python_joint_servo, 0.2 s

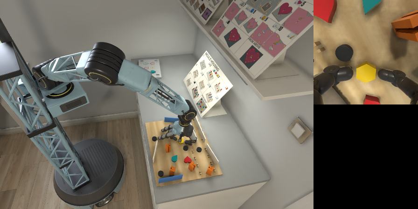R joints 72 59 34 92 -44 43 -142, 536 -544 12, 0 0 -100, -57 82 0, 45, tips 0 -36 158, 30 125 157, 0 33 160, -30 125 157. Torso joints 598. Camera 50 -967 966, 41 57 -71, 82 -57 1
arm.servo_j([1.252, 1.031, 0.591, 1.608, -0.774, 0.752, -2.475])
arm.gripper.move(0.045)
arm.move_thumb(0.000, -0.036, 0.158)
arm.move_index(0.030, 0.125, 0.157)
arm.move_middle(0.000, 0.033, 0.160)
arm.move_ring(-0.030, 0.125, 0.157)
torso.move(0.598)

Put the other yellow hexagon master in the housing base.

arm.servo_j([1.252, 1.032, 0.590, 1.610, -0.777, 0.749, -2.473])
arm.gripper.move(0.044)
arm.move_thumb(0.000, -0.035, 0.158)
arm.move_index(0.030, 0.124, 0.157)
arm.move_middle(0.000, 0.032, 0.160)
